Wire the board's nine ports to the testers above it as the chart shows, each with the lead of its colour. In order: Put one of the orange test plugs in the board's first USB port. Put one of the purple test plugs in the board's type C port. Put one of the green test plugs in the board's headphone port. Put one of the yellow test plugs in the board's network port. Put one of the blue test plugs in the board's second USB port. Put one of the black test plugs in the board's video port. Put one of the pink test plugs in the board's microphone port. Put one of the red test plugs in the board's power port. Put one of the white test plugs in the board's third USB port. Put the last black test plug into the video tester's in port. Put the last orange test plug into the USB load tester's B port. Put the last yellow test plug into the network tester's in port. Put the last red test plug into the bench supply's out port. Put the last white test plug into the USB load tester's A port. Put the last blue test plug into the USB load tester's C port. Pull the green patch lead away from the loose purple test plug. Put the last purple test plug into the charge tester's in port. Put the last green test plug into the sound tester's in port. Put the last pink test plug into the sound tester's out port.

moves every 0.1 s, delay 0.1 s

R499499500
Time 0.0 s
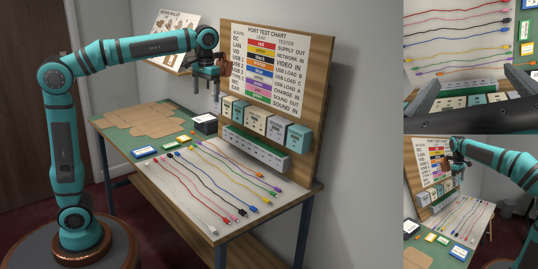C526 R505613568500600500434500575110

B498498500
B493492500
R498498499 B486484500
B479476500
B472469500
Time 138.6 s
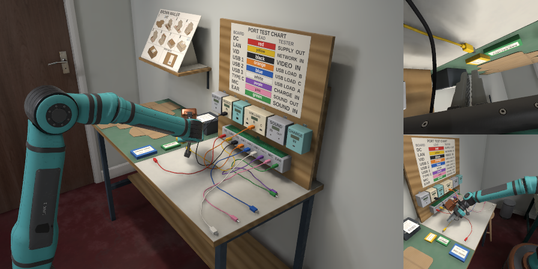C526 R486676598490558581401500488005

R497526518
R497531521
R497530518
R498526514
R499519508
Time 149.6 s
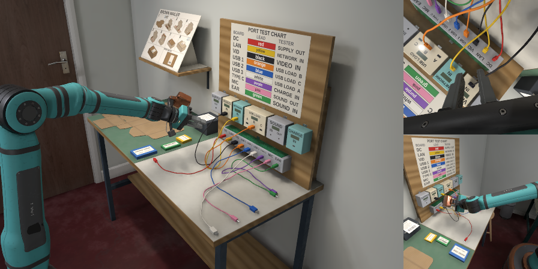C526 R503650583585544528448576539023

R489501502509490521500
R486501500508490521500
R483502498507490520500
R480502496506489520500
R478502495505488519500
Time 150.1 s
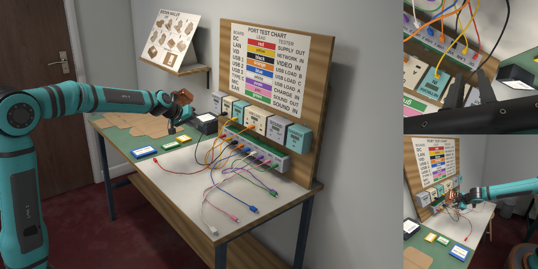C526 R498651583565562544424553538023

R475503494504486519500
R472505494504485519500
R469508492504483519500
R467511491504482518500
R465514491504480517500
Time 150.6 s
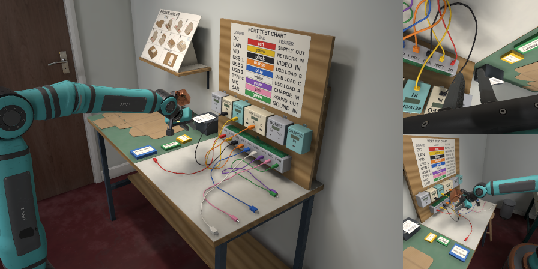C526 R488654580539573557408530524023

R464518491505479516500
R464521492505478515500
R465522492506477513500
R465523492506477512500
R463525491506476511500
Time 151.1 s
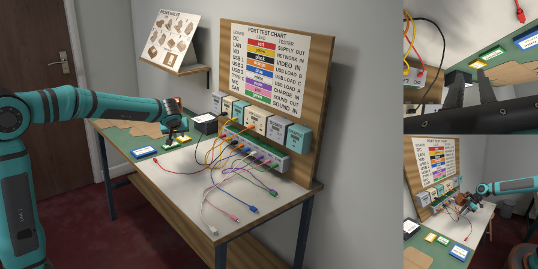C526 R475661577506573568401511497023

R461526490505476509500
R459527490505475508500
R460526490503476506500
R463524490501478504500
R469520491500482502500
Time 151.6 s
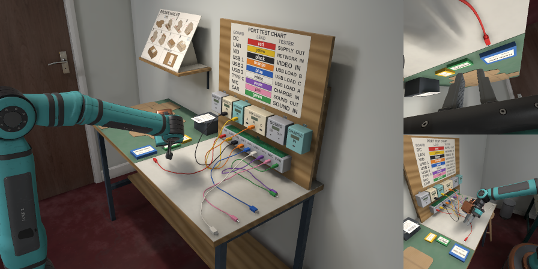C526 R461671573476568570406502466023

R475516492499486501500
R483511495499490501500
hold
hold
hold
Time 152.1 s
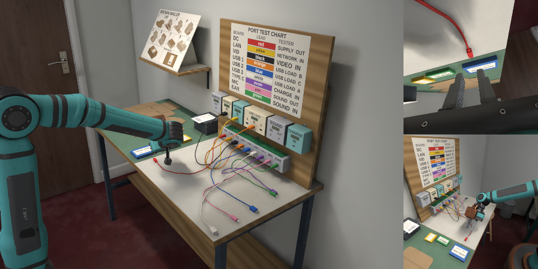C526 R453677571465568565412500452023

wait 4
R499499500
hold
hold
R495506506
R492514512
R489525518499499500500
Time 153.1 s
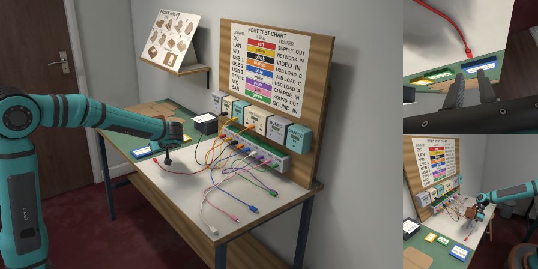C526 R452678573464568564413500451023

R488530520
R490531517
R492527512
R495519507
R498513503
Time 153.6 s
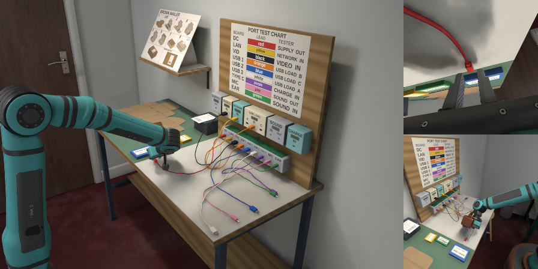C526 R448689579464569563413500451023

hold
hold
hold
R499499499501500499477
hold
